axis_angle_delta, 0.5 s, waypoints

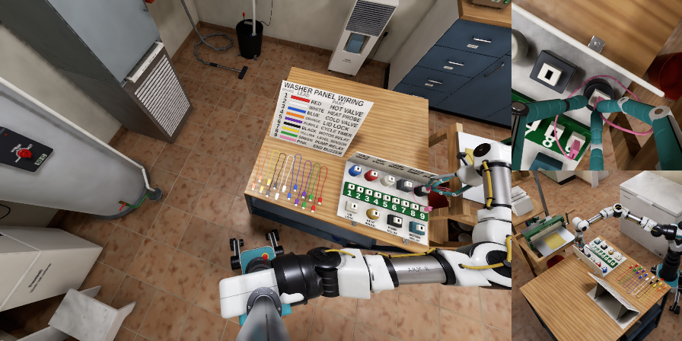R 271 -863 97, -1 -3 -100, -51 -86 3, 9, tips 0 -20 200, 6 3 199, -6 3 199. Base. Head -11 69. Camera 211 -16 887, 35 -7 -93, -19 -98 0

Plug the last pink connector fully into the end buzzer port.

position: 0.1 -0.1 -0.4; rotation: 0.95 0.24 0.19 0.7; gripper: 1.5; index: 0.5 0.2 0.1; middle: -0.2 0.2 0.2
base: 0.0 0.0 0.0
